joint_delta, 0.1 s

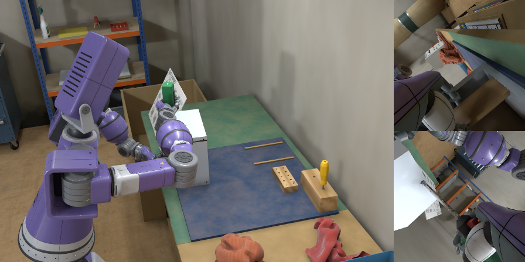R joints 97 -7 -87 90 13 -20 -34, 409 370 1210, 74 67 6, -65 73 -19, 0, tips 12 45 119, 21 51 120, 2 50 122, -12 52 120. L joints 70 89 -117 104 -129 -58 92, 367 343 960, 100 -7 1, 7 99 9, 33, tips 14 -20 125, 19 -69 125, 3 -68 124, -13 -67 121. Torso joints 497. Base. Camera 191 -1273 1999, 15 86 -49, 98 -21 -6

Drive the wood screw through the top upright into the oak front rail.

R469493510497471493497500t511535477i499489494m503490495r500499499 L500500500502506501496485t505448475i501533485m501512496r500505499
